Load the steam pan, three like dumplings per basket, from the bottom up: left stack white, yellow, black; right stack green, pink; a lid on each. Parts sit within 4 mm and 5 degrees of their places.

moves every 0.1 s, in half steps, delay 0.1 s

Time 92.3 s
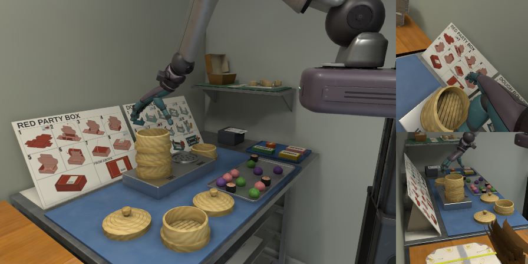C516 R456554486499600500407499536096t515473615i521620616m504617617r487621613l471618591e512432434

Rt498513508i495487508m502431473r502425480l505441510
Rt502512506i496489506m503447461r503433455l507426481
Rt500508503r503467454l506449458
Rt500503501m501494487r501494477l503481464
Rm500498493r500499492l501499483
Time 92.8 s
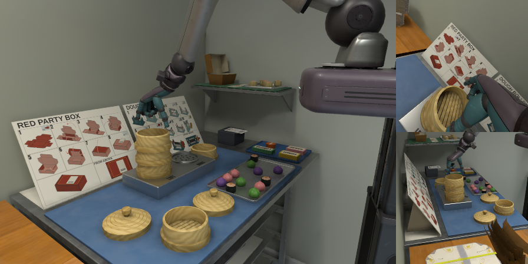C516 R456554486499600500407499536073t516488623i515606623m506545581r490541571l478539570e512432434

Rm500499495
Rr500500498l500501497
R507496498t500512502i500488502r500500499l500500498
R523490500t500517502i500481502m500500499
R548486499499498501500t500515501i500484501
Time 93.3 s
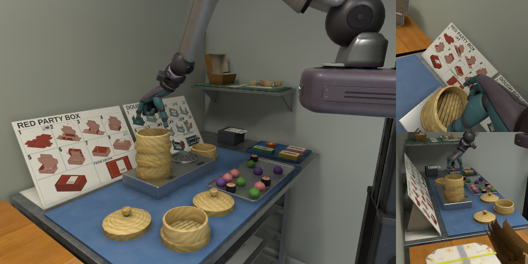C516 R457554486499600500407499536055t515498625i515594625m506544575r490540567l478539560e512432434

R582494501496494501500t500510500i500488500l501500500
R613506501493490502500t500510499i500488500
R630518503492486503500t500511500i500495500
R639526503489484503500t500504500i500495500e512506548
R639530503489484503500t500503500
